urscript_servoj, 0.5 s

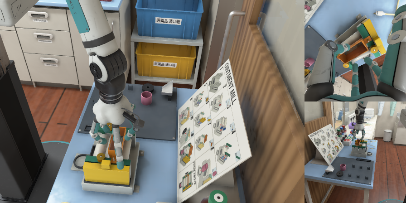R joints 35 52 102 2 26 144, 487 -291 158, 1 1 -100, -100 1 -1, 54, tips 0 -35 146, 112 -36 130, 21 28 146, -20 28 146, -113 -37 129. Torso joints 929. Base. Camera 617 -831 776, -4 75 -66, 100 8 4
servoj([0.6076, 0.9035, 1.7819, 0.0395, 0.4553, 2.5087])
rq_move(169)
set_thumb([0.000, -0.035, 0.146])
set_index([0.112, -0.036, 0.130])
set_middle([0.021, 0.028, 0.146])
set_ring([-0.020, 0.028, 0.146])
set_little([-0.113, -0.037, 0.129])
set_torso([0.929])
set_base([0.000, 0.000, 0.0000])

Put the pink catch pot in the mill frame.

servoj([0.3928, 0.8608, 1.8905, -0.0040, 0.4101, 2.5896])
rq_move(218)
set_thumb([0.000, -0.018, 0.146])
set_middle([0.011, 0.014, 0.147])
set_ring([-0.010, 0.014, 0.147])
set_little([-0.112, -0.036, 0.130])
